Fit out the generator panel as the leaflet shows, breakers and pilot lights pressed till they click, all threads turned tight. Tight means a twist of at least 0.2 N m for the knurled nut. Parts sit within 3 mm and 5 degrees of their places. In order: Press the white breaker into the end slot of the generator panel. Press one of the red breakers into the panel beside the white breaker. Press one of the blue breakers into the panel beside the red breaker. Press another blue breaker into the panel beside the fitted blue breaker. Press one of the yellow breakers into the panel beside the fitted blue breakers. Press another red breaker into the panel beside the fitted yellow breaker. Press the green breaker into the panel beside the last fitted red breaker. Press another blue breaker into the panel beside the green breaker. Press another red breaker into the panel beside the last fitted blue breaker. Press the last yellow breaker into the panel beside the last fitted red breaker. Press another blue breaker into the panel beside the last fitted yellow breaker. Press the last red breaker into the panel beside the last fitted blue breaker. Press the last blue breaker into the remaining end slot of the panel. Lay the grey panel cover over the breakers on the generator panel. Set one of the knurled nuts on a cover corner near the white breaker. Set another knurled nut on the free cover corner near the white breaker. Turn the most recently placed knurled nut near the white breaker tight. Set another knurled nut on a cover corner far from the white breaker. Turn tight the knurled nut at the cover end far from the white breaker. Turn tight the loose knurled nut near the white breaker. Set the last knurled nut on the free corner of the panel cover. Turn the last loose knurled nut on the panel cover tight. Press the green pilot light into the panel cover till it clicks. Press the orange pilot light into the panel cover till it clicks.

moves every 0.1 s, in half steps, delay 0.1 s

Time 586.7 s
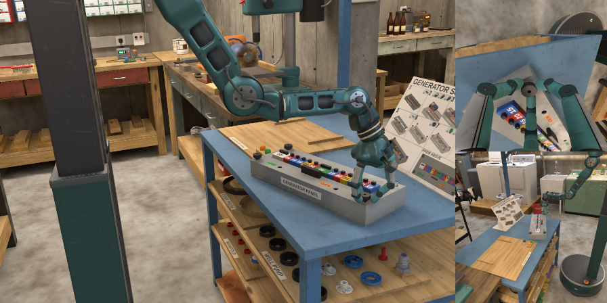C519 R578624502488599508416486552024t500475653i514508653m483510653e507553496

R502500498498614500500t500518492i481489487m523487486
R500498498498616500500t500519491i478487485m526485483
R500498496500616502500
R500498496500614502500i479488486m525485484
R498498494500614502500m525485484
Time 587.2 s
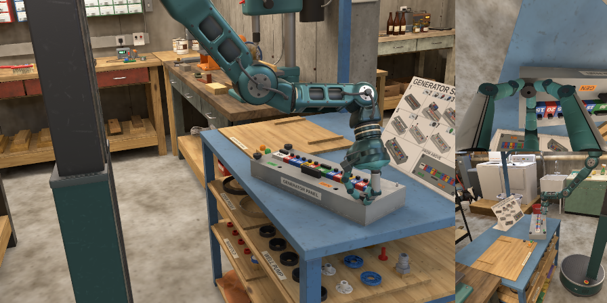C519 R578624503501599515501485599020t500478652i512507652m484509652e516546499

R498498494500616502500m524485484
R496498494500616502500
R496498494500616502500
R494498494502616502500
R492496494502614502500
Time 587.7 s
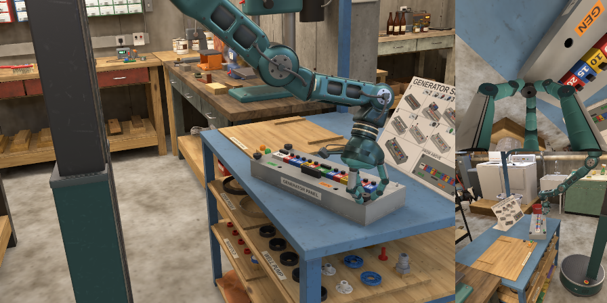C519 R579624503513599506585485551020t500478652i512507652m484509652e527537498

R492498496502616502500
R490498495502616502500
R490498495504616502500
R490498497504616500500
R490498499502616500500
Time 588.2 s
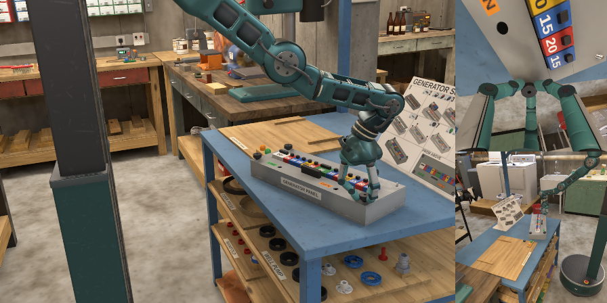C519 R580624502513599492587485453020t500478652i513507652m484509652e525539493

R490498499502614500500i478489485
R490498501502614500500i478489485
R490498503502616500500i478489485m524485484
R492498504502616500500i478489485m524485484
R492498506502616500500i478489485m524485484
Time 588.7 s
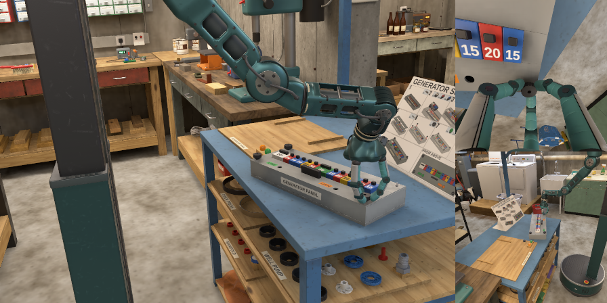C519 R579624501500599484505484401020t500478652i513507652m485509652e514548491

R494498506502614498500i478489485m524485484
R494498506502614498500i478489485m523485484
R496498506500614498500i478489486m523485484
R498498506500606498500i478489486m523485484
R498498506500592498500i478489486m523485484
